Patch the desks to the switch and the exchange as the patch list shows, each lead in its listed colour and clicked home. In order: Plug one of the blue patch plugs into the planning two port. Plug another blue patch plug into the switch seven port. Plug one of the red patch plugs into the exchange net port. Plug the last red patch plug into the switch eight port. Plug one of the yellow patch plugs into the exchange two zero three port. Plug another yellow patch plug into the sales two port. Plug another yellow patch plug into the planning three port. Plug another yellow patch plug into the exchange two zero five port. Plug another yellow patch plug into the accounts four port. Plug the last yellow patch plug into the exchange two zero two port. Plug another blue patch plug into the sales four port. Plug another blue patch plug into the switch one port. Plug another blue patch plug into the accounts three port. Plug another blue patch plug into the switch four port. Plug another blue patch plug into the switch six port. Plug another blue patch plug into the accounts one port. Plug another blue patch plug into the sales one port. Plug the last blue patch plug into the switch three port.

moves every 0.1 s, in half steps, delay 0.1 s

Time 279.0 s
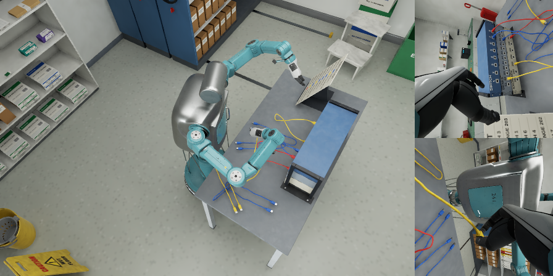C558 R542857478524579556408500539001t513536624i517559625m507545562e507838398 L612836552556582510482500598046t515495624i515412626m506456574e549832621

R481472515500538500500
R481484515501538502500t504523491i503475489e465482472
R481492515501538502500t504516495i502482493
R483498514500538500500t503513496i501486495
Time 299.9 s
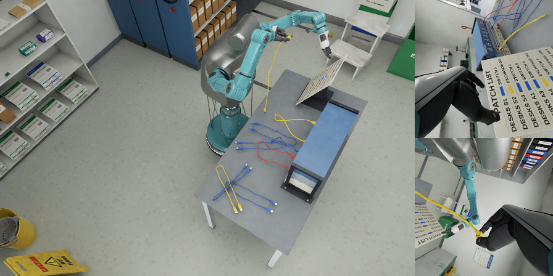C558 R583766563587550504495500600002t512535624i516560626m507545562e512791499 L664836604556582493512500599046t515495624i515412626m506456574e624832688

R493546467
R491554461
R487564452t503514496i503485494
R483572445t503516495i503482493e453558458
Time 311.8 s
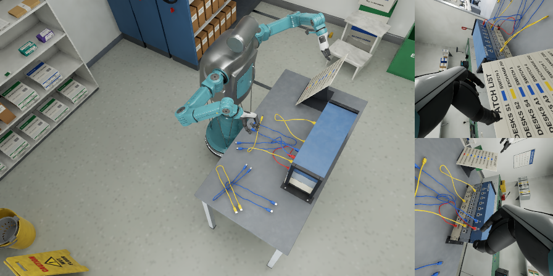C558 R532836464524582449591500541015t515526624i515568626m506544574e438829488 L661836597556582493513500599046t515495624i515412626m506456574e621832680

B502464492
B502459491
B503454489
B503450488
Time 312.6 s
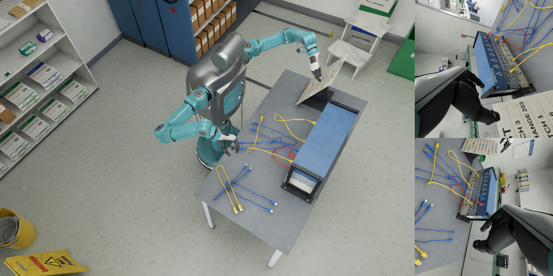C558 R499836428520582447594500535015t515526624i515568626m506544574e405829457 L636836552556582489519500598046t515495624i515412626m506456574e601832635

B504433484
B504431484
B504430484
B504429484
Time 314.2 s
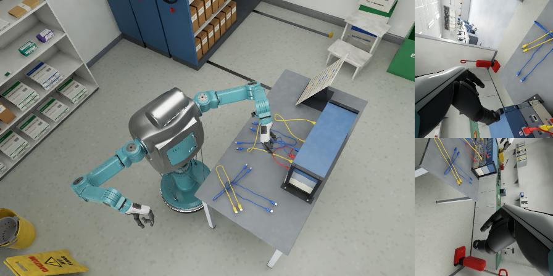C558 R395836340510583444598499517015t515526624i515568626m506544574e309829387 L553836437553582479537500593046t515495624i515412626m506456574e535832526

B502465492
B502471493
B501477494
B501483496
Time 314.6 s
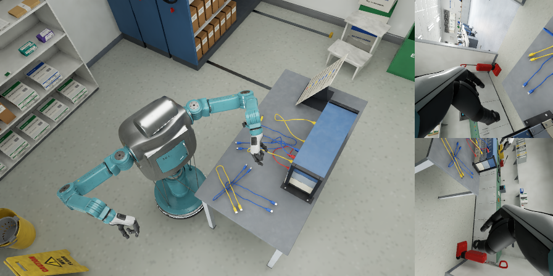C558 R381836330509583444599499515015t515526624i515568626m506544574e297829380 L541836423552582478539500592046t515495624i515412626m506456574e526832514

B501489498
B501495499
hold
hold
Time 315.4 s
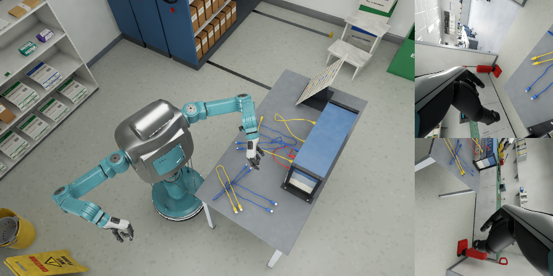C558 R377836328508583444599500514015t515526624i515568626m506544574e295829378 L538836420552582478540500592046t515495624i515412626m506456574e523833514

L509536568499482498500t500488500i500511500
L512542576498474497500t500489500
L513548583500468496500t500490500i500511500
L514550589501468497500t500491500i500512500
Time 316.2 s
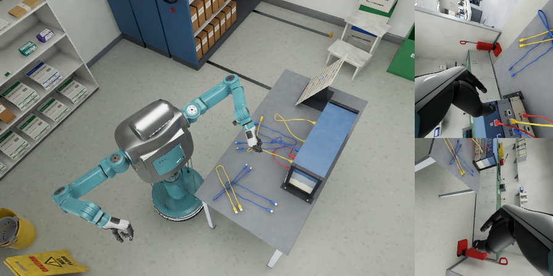C558 R377836328509583444599500514015t515526624i515568626m506544574e295829378 L544855455560580499501500600018t515477625i515431626m506456574e504826551

L515550591501466497500t500496499i500505499m499500500e439480554
L518550591501466497500t500499500i500497500m500500501
L518552591502466496500i500498500
L516552592502464496500
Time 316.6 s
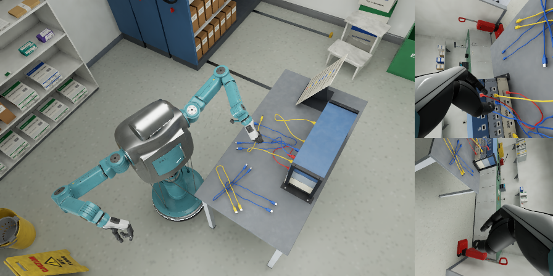C558 R377836328509582444599500514015t515526624i515568626m506544574e295829378 L547866475560579514477500597013t515473624i516435625m506457574e491821561

L515550591502464496500
L517550590502464496500
L517550590502464496500
L518550591502464496500e472510516
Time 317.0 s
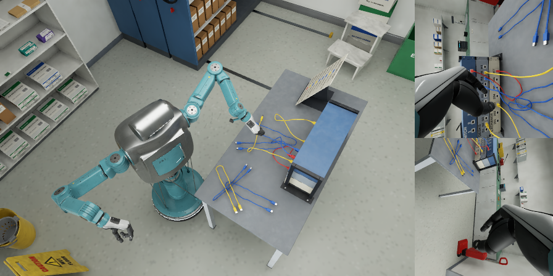C558 R377836328508583444599500514015t515526624i515568626m506544574e295829378 L551877495557577530452500588014t515473624i516433625m506456575e483820566

L516550592502466496500e474516515
L518552591502466496500e481516511
L518552591503466498500e486516508
L518552591503466498500
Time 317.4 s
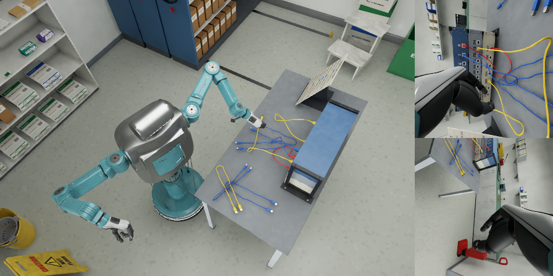C558 R377836328508583444599500514015t515526624i515568626m506544574e295829378 L554888515549575545432501573014t515473624i516433625m506456575e478824568

L517556590503464498500
L517558585503464498500
L517560578503466498500
L515560570503468498500
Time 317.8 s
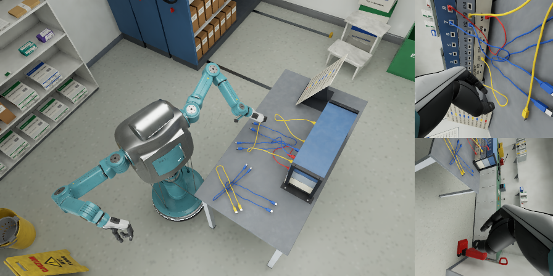C558 R377836328508583444599500514015t515526624i515568626m506544574e295829378 L557899534536573558415500553014t515473624i516433625m506456575e480828568

L512560558502472499500
L510558545502476499500
L506556531
L504550519e521522488
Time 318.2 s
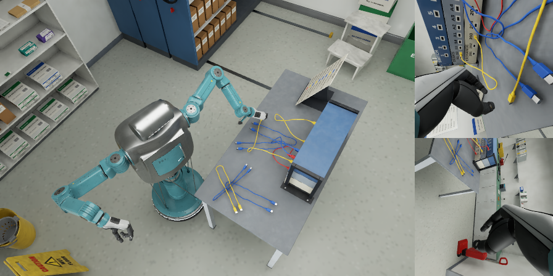C558 R377836328508583444599500514015t515526624i515568626m506544574e295829378 L559912546525572565407500536014t515473624i516433625m506456575e486832565

L501530509
L501510502500500500500
hold
hold
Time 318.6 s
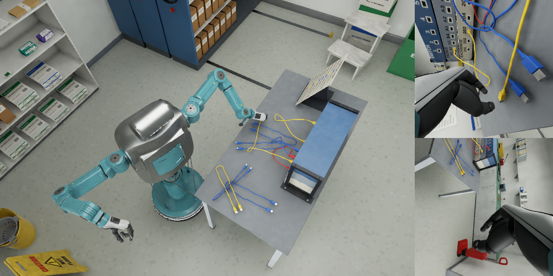C558 R377836328508582444599500514015t515526624i515568626m506544574e295829378 L560917548525571565407500536014t515473624i516433625m506456575e487834565

L504516502501496502500
L507534508499492503500
L508540507e541500472
L505536504500498500500e540494473
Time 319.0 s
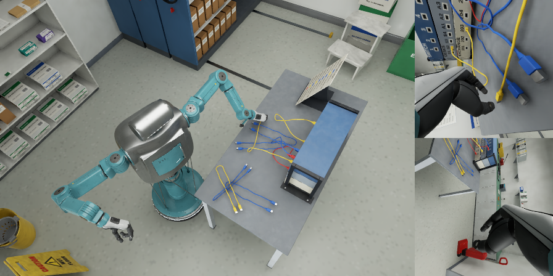C558 R377836328508583444599500514015t515526624i515568626m506544574e295829378 L561922549522572566405500532014t515473624i516433625m506456575e492834561

L501530502e531498478
L501520502e524496482
L499514503e513500490
hold
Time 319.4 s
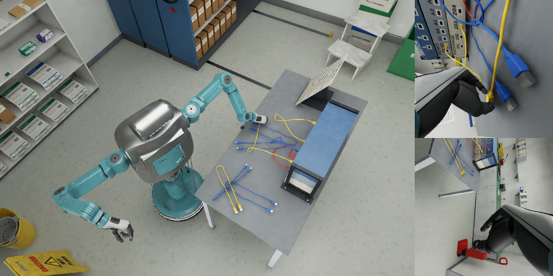C558 R377836328508582444599500514015t515526624i515568626m506544574e295829379 L561928549522572566405500532014t515473624i516433625m506456575e497834558

hold
hold
L500488500
L499478498
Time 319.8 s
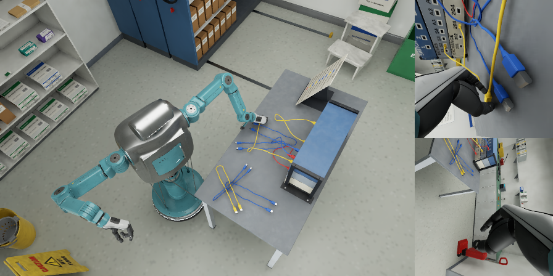C558 R377836328508583444599500514015t515526624i515568626m506544574e295829379 L561928549522572566405499532014t515473624i516433625m506456575e497834558

L496476500
L492480502
L486488508
L481496511
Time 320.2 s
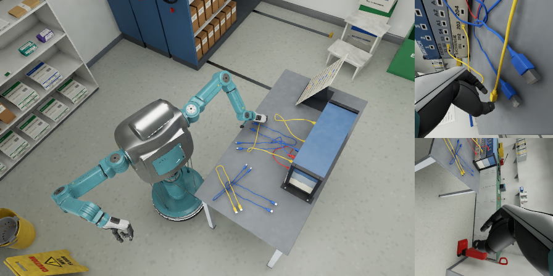C558 R377836328508583444599500514015t515526624i515568626m506544574e295829379 L560923549522572566405500532014t515473624i516433625m506456575e493832561

L483502510
L490504506
L497504502
hold
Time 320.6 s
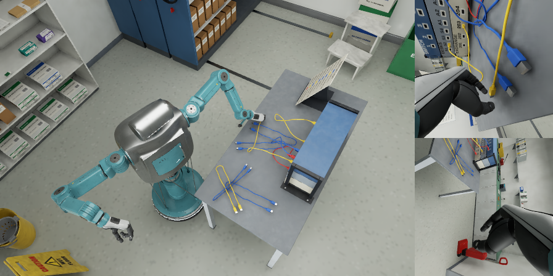C558 R377836328508583444599500514015t515526624i515568626m506544574e295829379 L557923551522572566405500532014t515473624i516433625m506456575e492832562

hold
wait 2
L499500498
L497502499
hold
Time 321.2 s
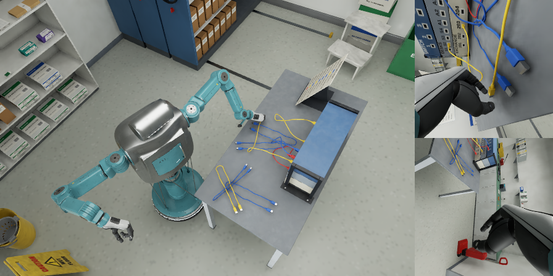C558 R377836328508583444599500514015t515526624i515568626m506544574e295829379 L556924551522572566405499532014t515473624i516433625m506456575e492832562

L500504500
hold
L500502500
L500502500
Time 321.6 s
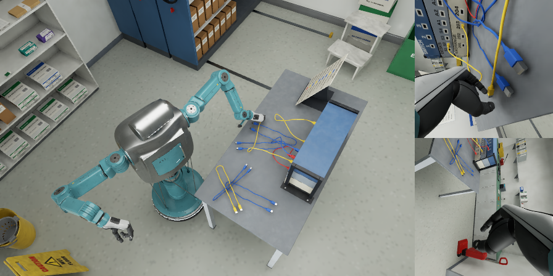C558 R377836328508583444599500514015t515526624i515568626m506544574e295829379 L557924551522572566405500532014t515473624i516433625m506456575e492832562

L500504500
hold
L498506501
L500500500
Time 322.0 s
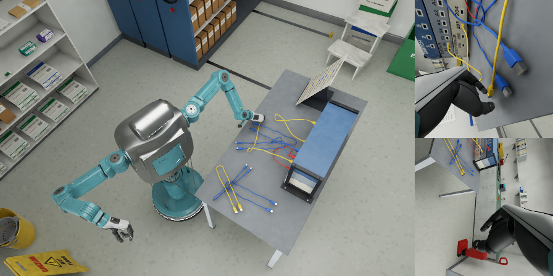C558 R377836328508583444599500514015t515526624i515568626m506544574e295828379 L557924551522571566405500532014t515473624i515433625m506456575e492832561

Li500499500
L501500502
hold
hold
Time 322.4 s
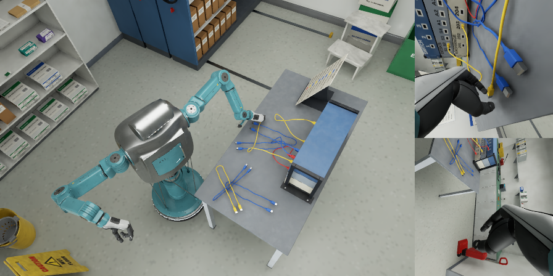C558 R377836328508583444599500514015t515526624i515568626m506544574e295829379 L557924551522572566405500532014t515473624i515433625m506456575e492832561

Li499499501
hold
hold
hold
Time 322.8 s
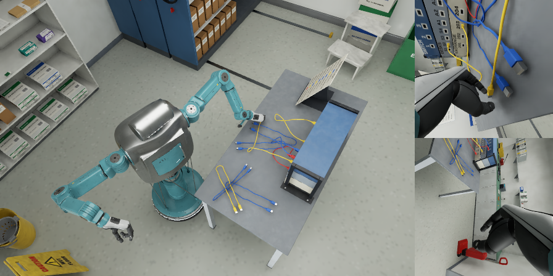C558 R377836328508583444599500514015t515526624i515568626m506544574e295829379 L557924551522572566405500532014t515473624i514432626m506457575e492832561

hold
L498502501i501501499
hold
L497500502
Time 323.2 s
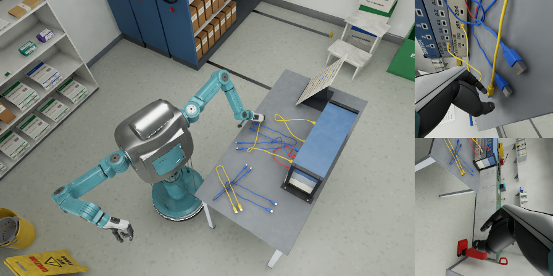C558 R377836328508583444599500514015t515526624i515568626m506544574e295829379 L556924551522572566405500532014t515474624i515432625m506457575e492832561

L492500502i500501500
L490500503i500501500
L490498503
L490498503i500501500
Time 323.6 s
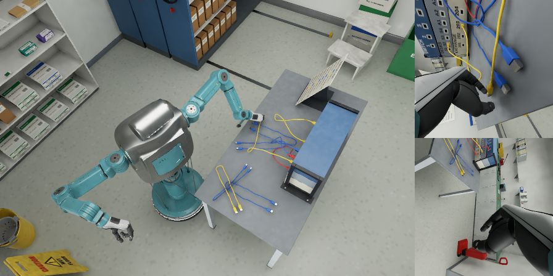C558 R377836328508583444599500514015t515526624i515568626m506544574e295829379 L555924552522572566405500532014t515474624i515433625m506457575e491831562

L490500503
L491502505500498500500
L491502505
L490502503
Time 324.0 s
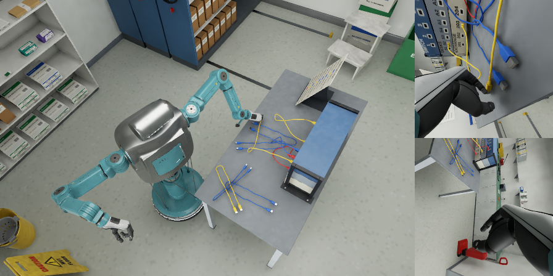C558 R377836328508583444599500514015t515526624i515568626m506544574e295829379 L553924553522572566405500531014t515474624i515433625m506457575e490831563

L490504503
L492504502
L494502501e503494498
L494498501e503488498
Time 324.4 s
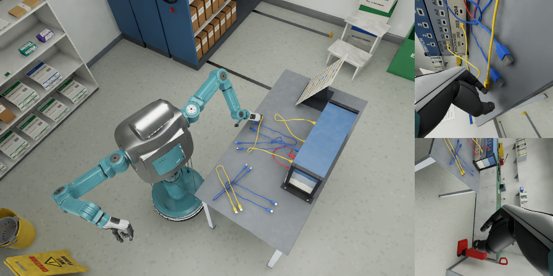C558 R377836328508582444599500514015t515526624i515568626m506544574e295828379 L551925553522572566405500531014t515474624i515433625m506457575e490831563

L497492499e500488500
L505484497e497488502
L516478496
L526480492
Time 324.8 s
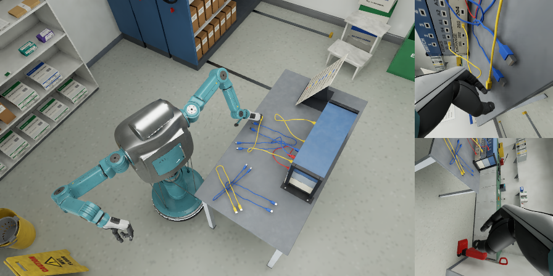C558 R377836328508583444599500514015t515526624i515568626m506544574e295829379 L552922553522572566405500531014t515474624i515433625m506457575e490829563

L529484490
L519490494
hold
hold
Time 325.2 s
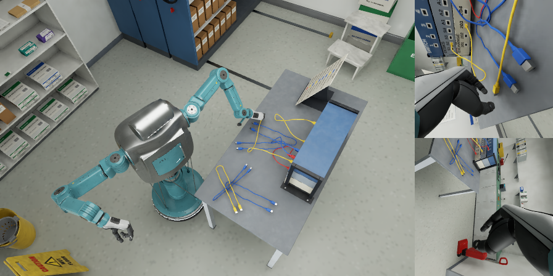C558 R377836328508582444599500514015t515526624i515568626m506544574e295828379 L556920551521572566405499531014t515474624i515433625m506457575e491828562

L500500500
L502502499
L503508498
L506516499
L500516500
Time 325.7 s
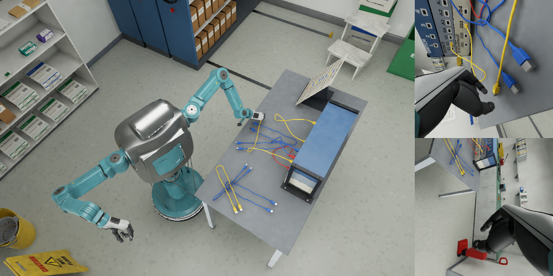C558 R377836328508583444599500514015t515526624i515568626m506544574e295828379 L556921551521572566405499531014t515474624i515433625m506457575e492829561

L492514502
L492512502
L498510501
L500508500
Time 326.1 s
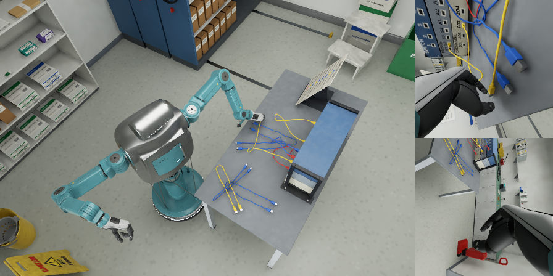C558 R377836328508583444599500514015t515526624i515568626m506544574e295828379 L555924551522572566405500531014t515474624i515433625m506457575e493830561

L500506500
L498502501
L497502502i500499500
L494502501
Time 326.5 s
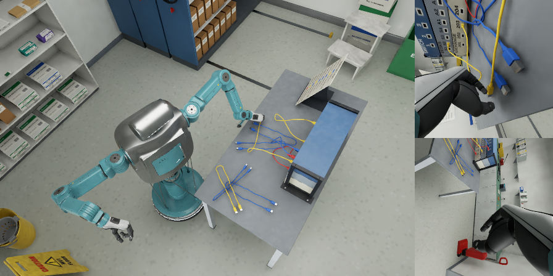C558 R377836328508583444599500514015t515526624i515568626m506544574e295828379 L555924551522572566405500531014t515474624i515433625m506457575e494830560

L492502502
hold
L495502503
L494502501i501502500
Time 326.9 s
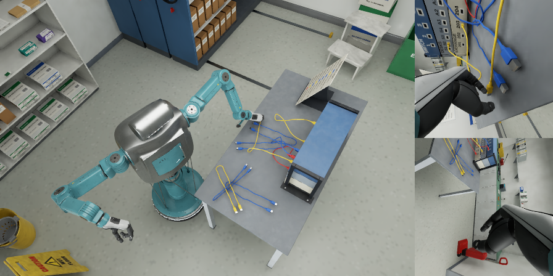C558 R377836328508583444599500514015t515526624i515568626m506544574e295828379 L554924552522572566405500531015t515474624i515431625m506456575e493830561

L494502501
L497502502
hold
hold
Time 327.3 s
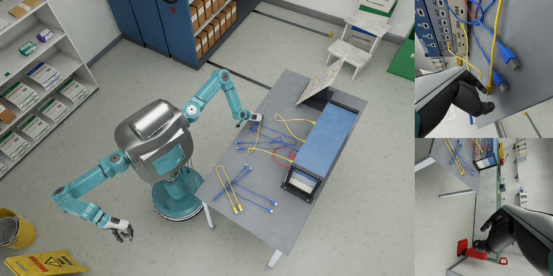C558 R377836328508583444599500514015t515526624i515568626m506544574e295828379 L553924552522571566405500531014t515474624i515432625m506456575e493830561

Li500502500
hold
hold
hold
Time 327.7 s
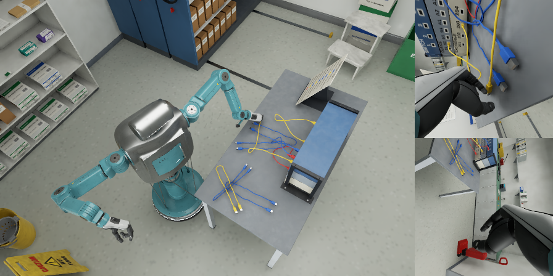C558 R377836328508583444599500514015t515526624i515568626m506544574e295829379 L553924552522571566405500531013t515474624i515434625m506457575e493830561

hold
Li501499500
hold
Li501498500
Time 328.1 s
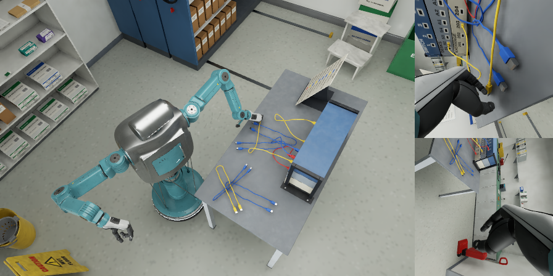C558 R377836328508583444599500514015t515526624i515568626m506544574e295828379 L553924552522571566405500531013t515474624i515435625m506457575e493830561

Li500497500
hold
Li500496500
Li500497501
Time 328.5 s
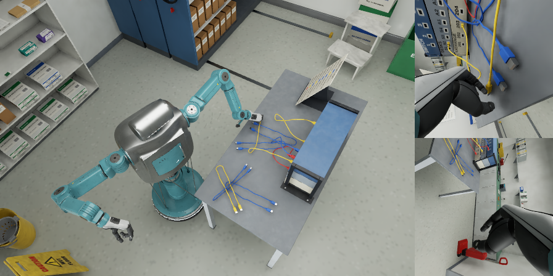C558 R377836328508583444599500514015t515526624i515568626m506544574e295828379 L553924552522571566405500531013t515474624i516434625m506456575e493830561

hold
Li500498501
hold
Li499500500
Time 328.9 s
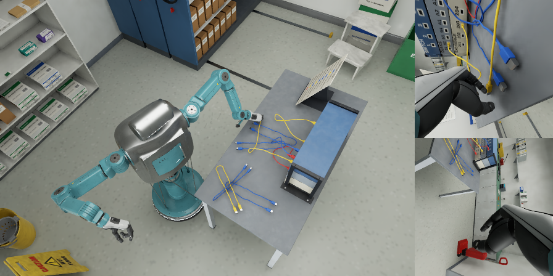C558 R377836328508583444599500514015t515526624i515568626m506544574e295828379 L553924552522571566405500531015t515474624i515431626m506456575e493830561

Li500501500
Li500502500
hold
hold
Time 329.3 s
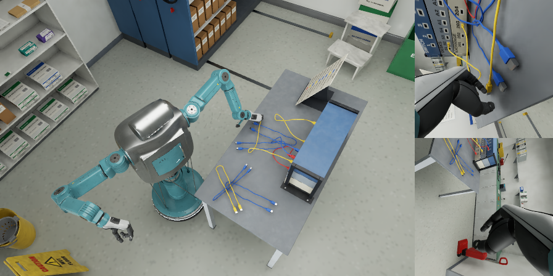C558 R377836328508583444599500514015t515526624i515568626m506544574e295828379 L553924552522572566405500531015t515474624i515431626m506457575e493830561

Li501502500
hold
Li501502500
hold
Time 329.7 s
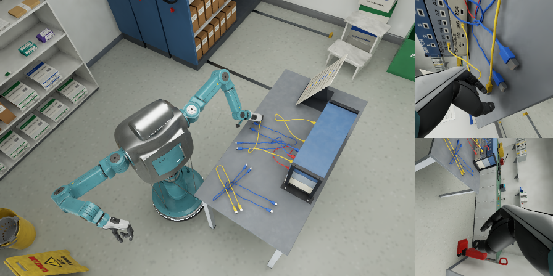C558 R377836328508583444599500514015t515526624i515568626m506544574e295828379 L553924552522571566405500531014t515474624i515432626m506457575e493830561

Li500502499
hold
hold
hold
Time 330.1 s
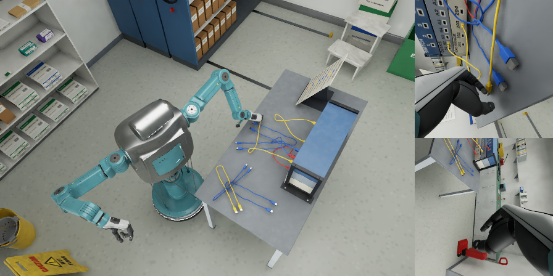C558 R377836328508583444599500514015t515526624i515568626m506544574e295829379 L553925552522572566405500531013t515474624i515435625m506457575e493830561

Li500499501
hold
hold
Li500498500
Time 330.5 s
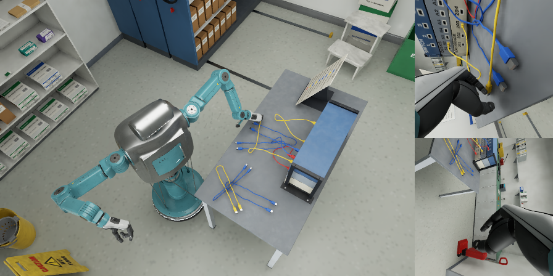C558 R377836328508583444599500514015t515526624i515568626m506544574e295828379 L553924552522572566405500531013t515474624i515434625m506457575e493830561

hold
hold
hold
hold
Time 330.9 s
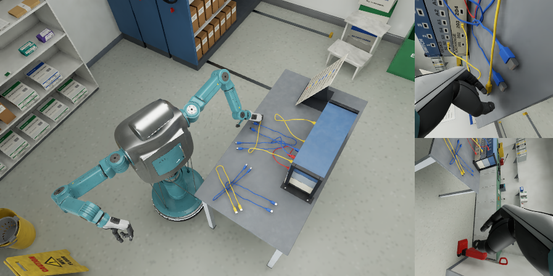C558 R377836328508583444599500514015t515526624i515568626m506544574e295828379 L553924552522572566405500531014t515474624i515433625m506456575e493830561

L497504502i501498501
L493504504
L493504504
L495504503
